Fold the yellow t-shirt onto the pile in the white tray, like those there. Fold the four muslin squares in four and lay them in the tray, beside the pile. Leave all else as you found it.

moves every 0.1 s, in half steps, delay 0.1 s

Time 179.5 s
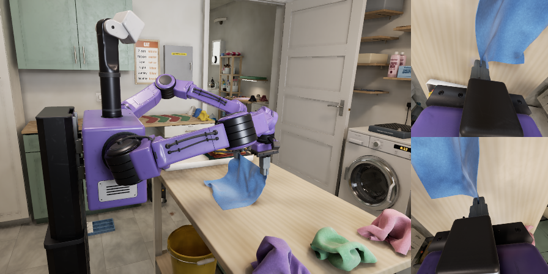C515 R558603506507600504591492540002e519543428 L537603554507600503409508460002e455526573

hold
hold
R504496501501500498500 L503496503502500501500
R508492503 L509492505506500502500
R517488506 L516486510509498503500
R523484508501500498500 L521484512514498503500
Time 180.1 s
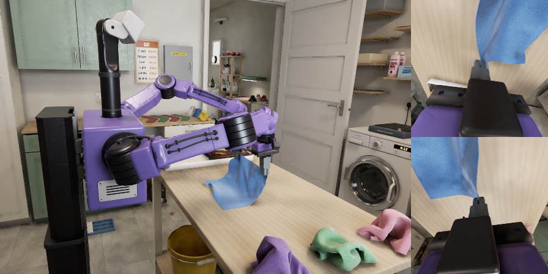C515 R559603506508600504591491540002e519543428 L538602554507600504409508460002e455526572

R528484512 L526484515516498503500
R530486512499500496500 L530486517518500504500
R532492513500500494500 L532492517518500504500
R533498515 L533496515516500501500
R533506514502500494500 L533504515513500500500
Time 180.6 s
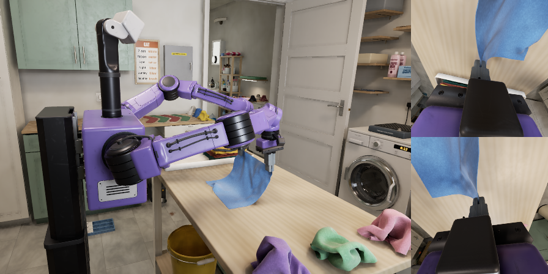C515 R565600508510599504591490540002e519543433 L543600558504599515409510461002e461528564

R533510514 L533508514511500498500
R530512512502500494500 L529512514
R524512510 L524514510507500498500
R518512508 L518512508505500498500
R513510506 L513510506
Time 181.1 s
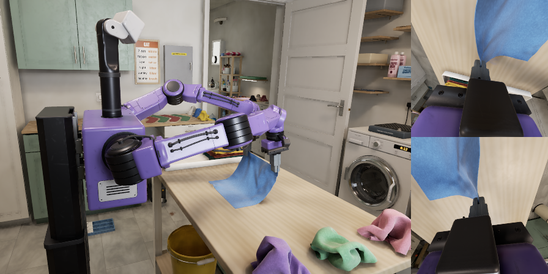C515 R570601511512599505591487540002e518545437 L549601560504598521409513461002e465531561

R507506504503500499500
hold
R502500501
L500500500
hold
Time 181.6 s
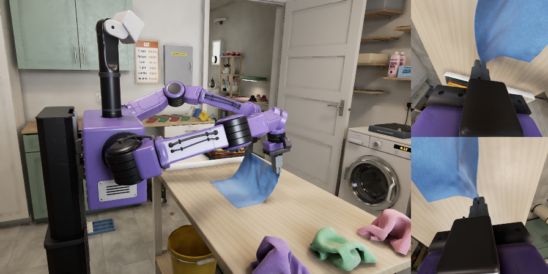C515 R572603512513599506591486540002e518547439 L550602561505597523409514462002e466533560

hold
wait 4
R491500497501500496500e506500483 L495502496503498497500
R481504494503500492500 L486504493504498495500e487482513
R467506486504502489500 L475506487506498489500e475468519
R456508481505502487500 L464508481505498485500
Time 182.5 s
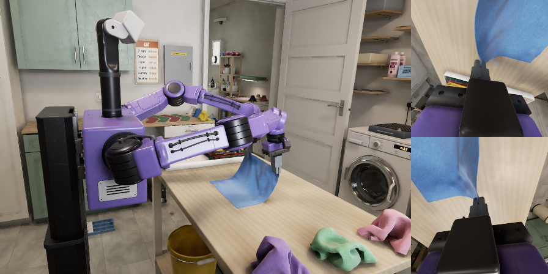C515 R571603511514599506590484540002e519546436 L550603561506597524409515461002e465532560

R449510476508500484500 L457510479506498483500
R445512475508500482500 L452512479508498482500
R447512476510500478500 L450514479510500478500
R446514477510500476500e496482433 L448514478511500474500
R446514477511500474500e494486437 L446514477512500472500
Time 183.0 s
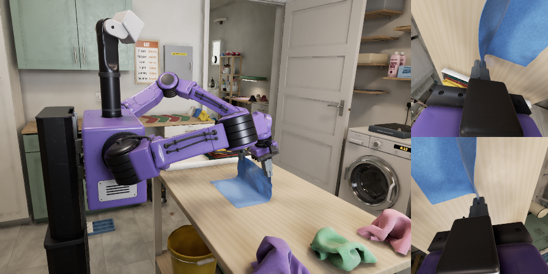C515 R561606507528595511588470538002e519541420 L541605557519594530413530462002e456520563

R446514477512500472500e494490443 L447514476512500472500
R448516478512500470500 L447516476512500472500e465450467
R450518479512498470500 L449518476514500473500e471454454
R452526479512498470500 L452524479514500471500e480460442
R453530482514498471500 L453530482514500471500
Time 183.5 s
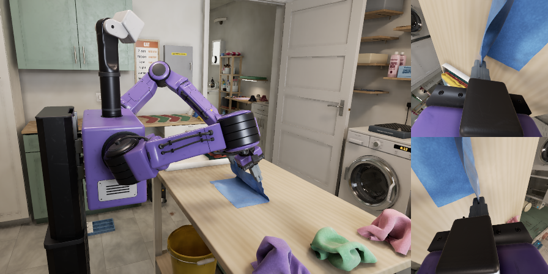C515 R551608502545588518580452535002e518540412 L532608552535586537420548465002e450511558

R457534483514500471500 L458534481512502470500
R459536484514500473500 L459538484512502472500
R463538485512500470500 L461540484512500472500
R465542486512500470500 L463542485512500472500
R465544486512500472500 L465544486512500472500e533524454
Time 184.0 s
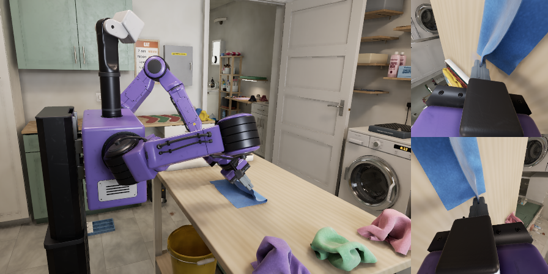C515 R542616499562574526567432530002e518542408 L522616549553572545432568471002e450507541

R467546486510500476500 L467546485510500476500e540534482
R470542488509498480500 L472544484508500477500e545542505
R475538492508498482500 L477540486506502481500e544544515
R481532494507500486500 L484532490506502483500e538542517
R487524495506500487500 L487524494505500487500e531534515
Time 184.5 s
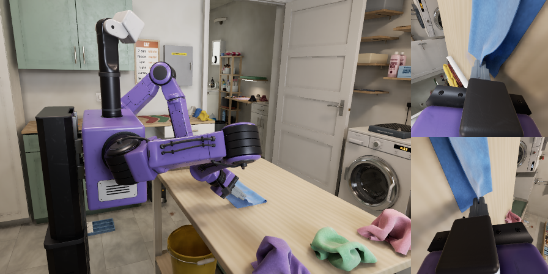C515 R537624496572562531557422525002e520547410 L517624546562561549443578476002e457513539

R492516497 L493514496
L496508499
hold
hold
L500500500
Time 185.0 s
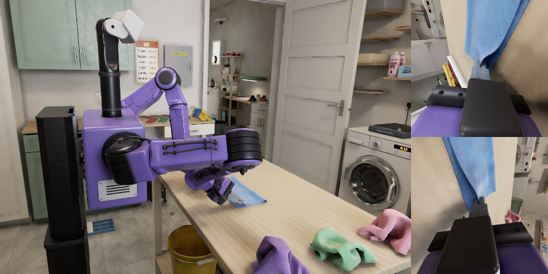C515 R535627496575557532553418523002e521551412 L515627545566556550447582477002e461517541

hold
hold
hold
R501500498
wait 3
R499500497 L496500499
R495498496 L494500500498502499500
R499492497 L497494501
R504486501500500500516 L505488504500502500516
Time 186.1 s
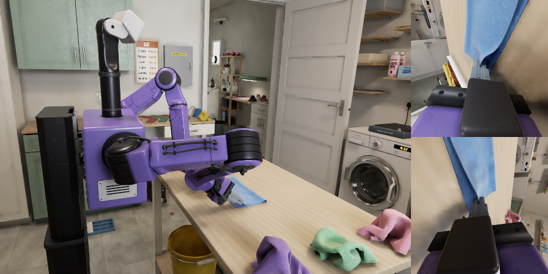C515 R535627495575557532552418523002e521551412 L515627545566556550447582477002e461517541

R509482505 L509484505500500500500
R511482506500500500517 L511482504500500500520
hold
R502494501 L502492501
R491496495 L491496497
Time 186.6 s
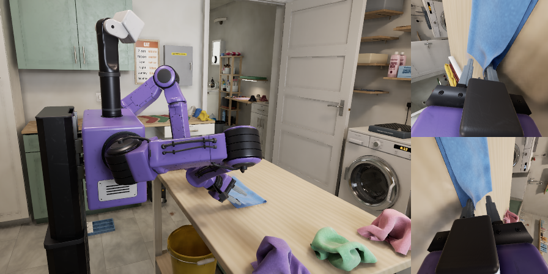C515 R536624496575557532552418523030e520549411 L516624546566557549447582477030e459515542

R480496491 L479498493
R467496486e500506494 L467496486
R460494482 L460494482
R460488482 L460486482
R463480483500500500504 L463480485
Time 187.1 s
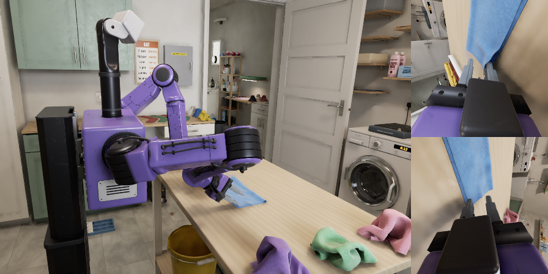C515 R531623494575557533552418523030e520549410 L511623544566557549447582477030e457513540

R476478490500504506500 L475478493497500503500
R487476495502508513507 L485478501492502510503
R495470502502514524500 L493474508485506518500
R498464506504518531507 L493468514480508523500
R499460510505520535500 L494464519476510528500
